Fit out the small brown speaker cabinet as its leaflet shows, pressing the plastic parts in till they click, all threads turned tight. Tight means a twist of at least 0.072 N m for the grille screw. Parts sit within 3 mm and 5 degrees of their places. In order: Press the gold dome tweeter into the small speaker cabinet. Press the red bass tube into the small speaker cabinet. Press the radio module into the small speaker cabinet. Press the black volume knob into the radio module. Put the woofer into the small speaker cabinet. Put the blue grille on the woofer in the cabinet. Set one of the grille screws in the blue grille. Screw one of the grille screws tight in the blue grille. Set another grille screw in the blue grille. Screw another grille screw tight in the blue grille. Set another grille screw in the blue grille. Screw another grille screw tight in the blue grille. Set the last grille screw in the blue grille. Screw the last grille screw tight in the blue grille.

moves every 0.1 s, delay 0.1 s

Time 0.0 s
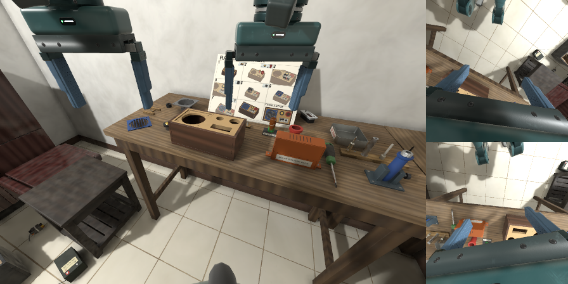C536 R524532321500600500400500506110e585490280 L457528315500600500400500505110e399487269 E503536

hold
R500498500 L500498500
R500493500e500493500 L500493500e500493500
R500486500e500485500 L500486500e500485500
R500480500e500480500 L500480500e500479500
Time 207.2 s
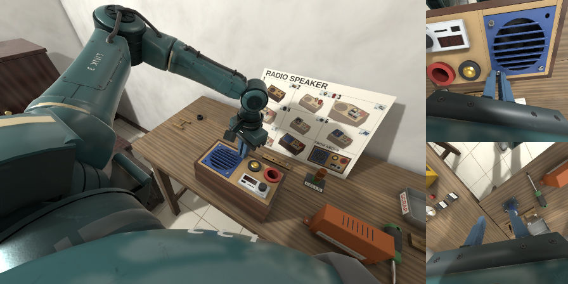C545 R632566221500600501449499586049e612536153 L525603336500600500455500589008e456520343 E537545

L500501497500560500500
L499501497500561500500e499504501
L498501497500561500500
L498501498500552500510e499501500
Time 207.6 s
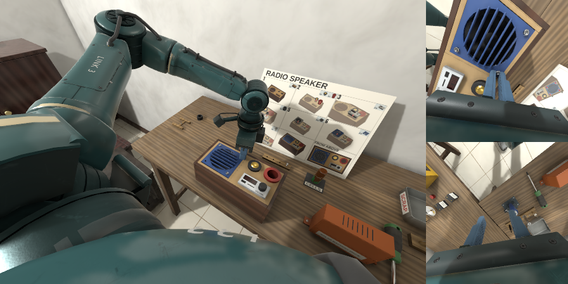C545 R632566221500600501449499586049e612536153 L525603335500600500541500591007e455522343 E537545

L499501500500511500505
L501501502500467500500
L502500503500444500500e504495499
L501499503500440500500
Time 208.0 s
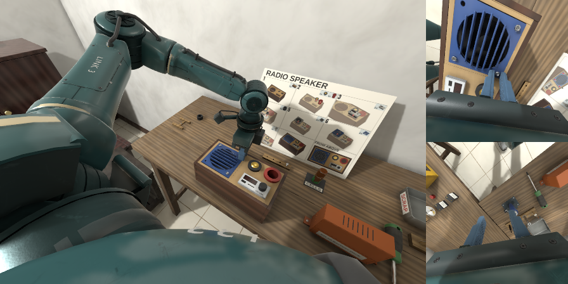C545 R632566221500600501449500586049e612536153 L525603335500600500539500592012e455522343 E537545

L500499503500439500500
L499500503500439500500e502496499
L499500503500438500500
L499500502500447500488
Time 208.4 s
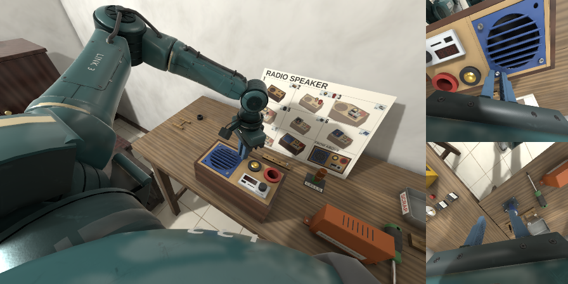C545 R632566221500600501449500586049e612536153 L525603336500600500453500588012e456520343 E537545

L500500500500489500500
L501500498500533500500e501501500
L501500497500556500500
L501500497500561500500e500504501
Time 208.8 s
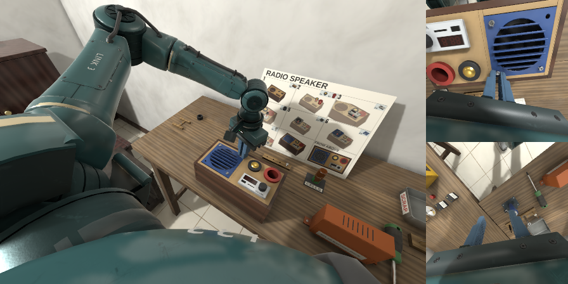C545 R632566221500600501449500586049e612536153 L525603336500600500454500589008e456520343 E537545

L500500497500561500500
L499500497500560500500e499501500
L498500497500561500500
L498500498500553500510
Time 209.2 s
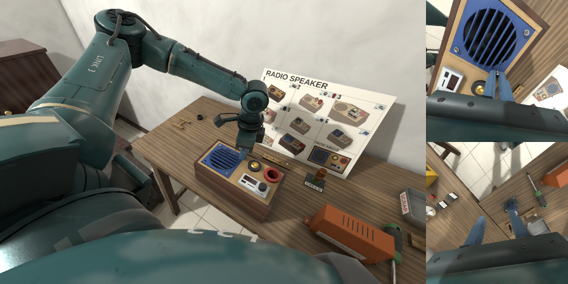C545 R632566221500600501449500586049e612536153 L525603335500600500541500591008e455521343 E537545

L499500500500512500505
L501500502500467500500e503495499
L501500503500443501500
L502500503500439500500
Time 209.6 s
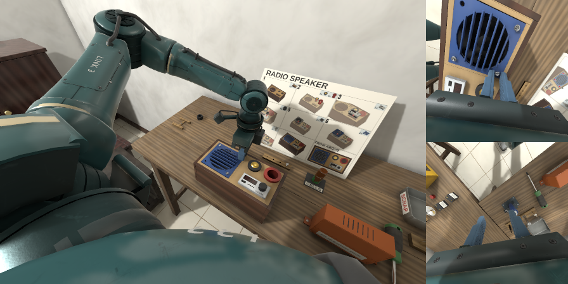C545 R632566221500600501449500586049e612536153 L525603335500600500539500592013e455521343 E537545

L500500503500439500500e502496499
L499500503500439500500
L499500502500440500500
L499500502500448500487e501495499
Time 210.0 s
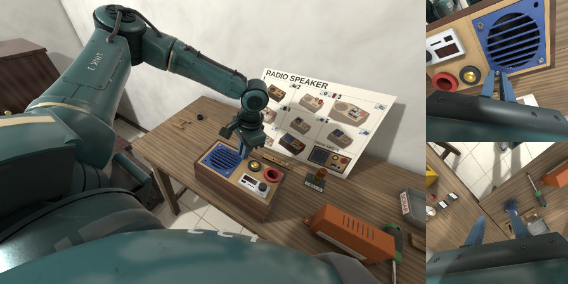C545 R632566221500600501449499586049e612536153 L525603337500600500453500588013e456520343 E537545

L499500500500488500500
L501500498500533500500
L501500497500556500500
L501500497500561500500e499504501
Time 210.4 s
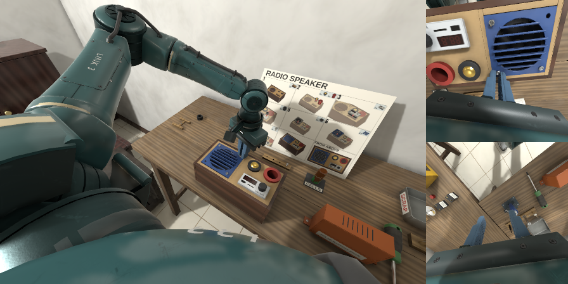C545 R632566221500600501449499586049e612536153 L525603336500600500454500589008e456520343 E537545

L500500497500562500500
L499500497500561500500e500501500
L498500498500561500500
L498500499500553500510
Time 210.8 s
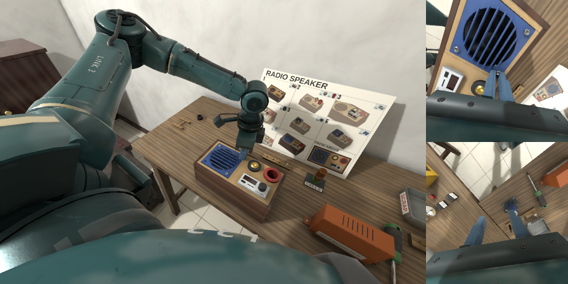C545 R632566221500600501449499586049e612536153 L525603335500600500541500591008e455521343 E537545

L499500501500511500505
L501500502500466500500e503496499
L502500502500444500500
L501500503500440500500
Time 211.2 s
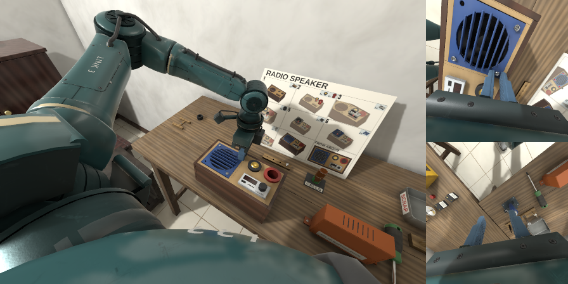C545 R632566221500600501449500586049e612536153 L525603335500600500539500592013e455522343 E537545

L500500503500439500500e503495499
L499500503500439500500
L499500502500439500500
L498500502499443500500e500496499
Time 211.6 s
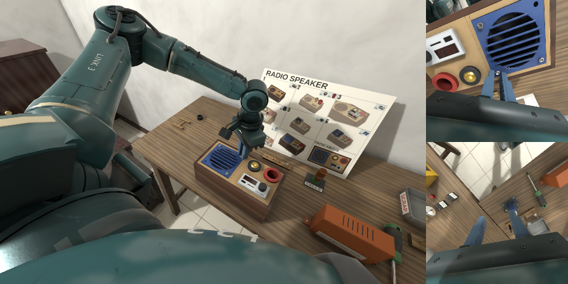C545 R632566221500600501449499586049e612536153 L525603337500600500453500588013e456520343 E537545

L499500501499463500500
L500500500500486500500
hold
hold
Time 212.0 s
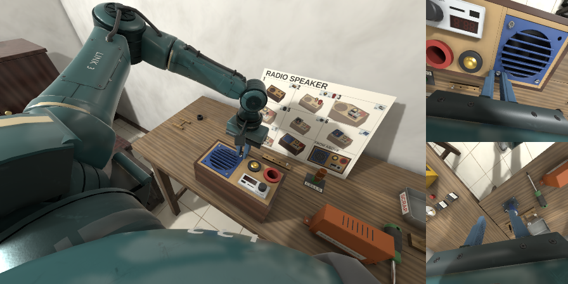C545 R632566221500600501449499586049e612536153 L524603337500600500419500559013e456519343 E537545

L501500499500525500488
L501499498500550500500
L502500497500561500500e500503501
L501500497500561500500
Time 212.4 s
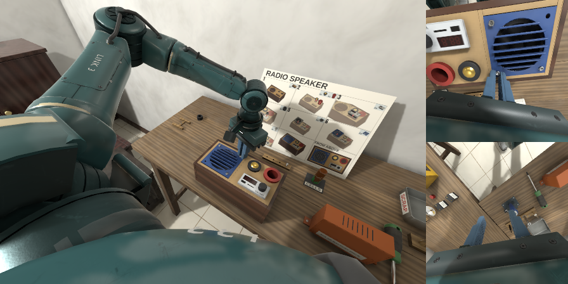C545 R632566221500600501449500586049e611536153 L525603336500600500454500589008e456520343 E537545

L500500497500561500500e501501500
L500500497500560500500
L499500498500561500500
L499500498500553500510e497504501
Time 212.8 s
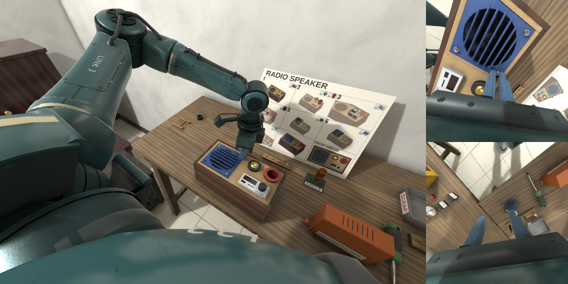C545 R632566221500600501449499586049e612536153 L525603335500600500541500591008e456521343 E537545

L500500500500511500505
L501500502500467500500e502495499
L501500503500444500500
L501500503500439500500
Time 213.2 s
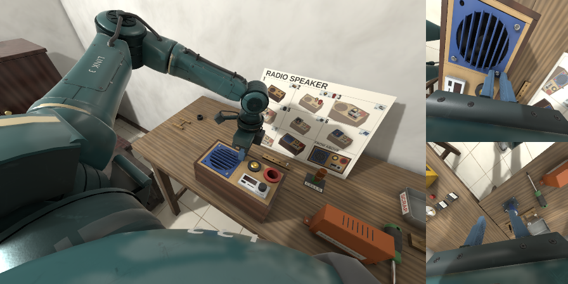C545 R632566221500600501449500586049e612536153 L525603335500600500539500592013e456522343 E537545

L500500503500438500500e501496499
L499500502500439500500
L498499502500440500500
L498500502500448500487e500495499
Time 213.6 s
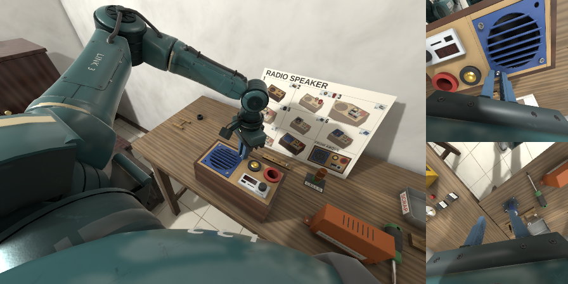C545 R632566221500600501449499586049e612536153 L525603336500600500453500588013e456520343 E537545

L500500501500488500500
L502500498500533500500
L502500498500556500500e499504501
L501500497500561500500
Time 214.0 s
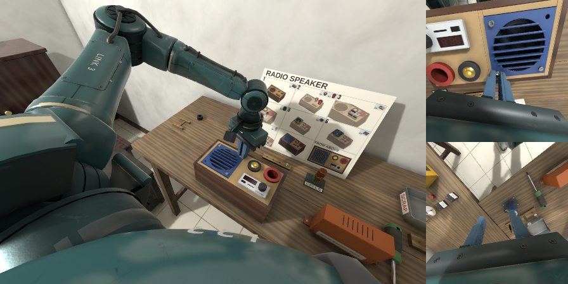C545 R632566221500600501449499586049e612536153 L525603336499600500454500589008e456520343 E537545

L501500497500561500500e499503501
L500500497500562500500
L499500497500561500500e499501500
L499500498500552500510
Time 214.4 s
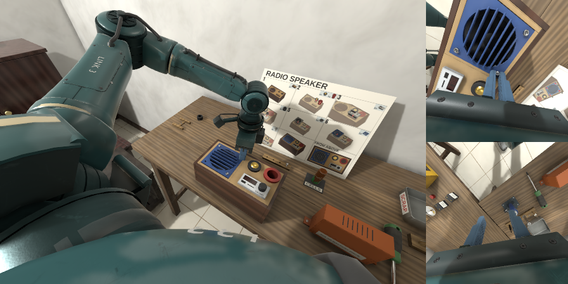C545 R632566221500600501449499586049e612536153 L525604335500600501541500591008e456522343 E537545

L500500500500511500505
L501500502499466500500
L501500502499444500500e503495499
L501500501500439500500
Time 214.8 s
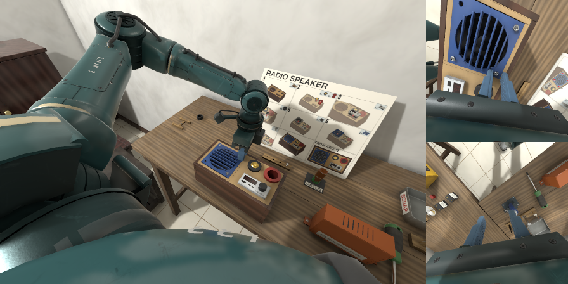C545 R632566220500600501449500586049e612536153 L525603335500600500539500592018e455522343 E537545

L500500502500439500500
L499500503500439500500e501496499
L498500503500439500500
L499500502500447500487
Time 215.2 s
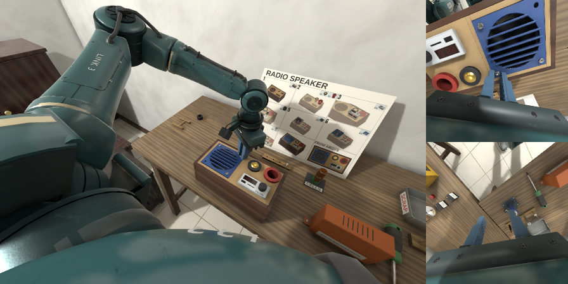C545 R632566221500600501449500586049e612536153 L525603336500600500452500588013e456520343 E537545

L500500500500489500500
L501500499500534500500e502500500
L502500498500557500500
L501500497500561500500
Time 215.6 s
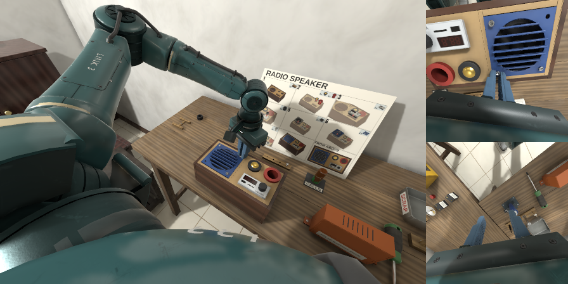C545 R632566221500600501449499586049e612536153 L525603336500600500454500589008e456520343 E537545

L500500497500561500500e499504501
L500500497500561500500
L499500498500561500500e499501500
L499500498500553500510
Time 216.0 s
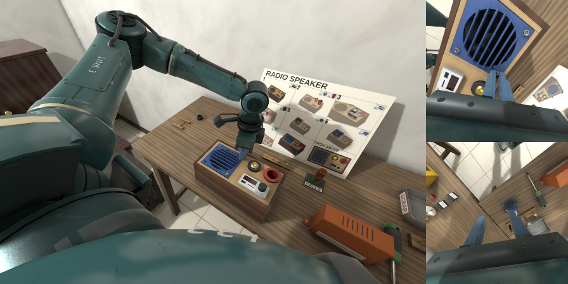C545 R632566221500600501449499586049e612536153 L525604335500600500541500591008e456522343 E537545

L500500500500511500505
L501500502500466500500
L501500503500443500500e503495499
L501500503500440500500
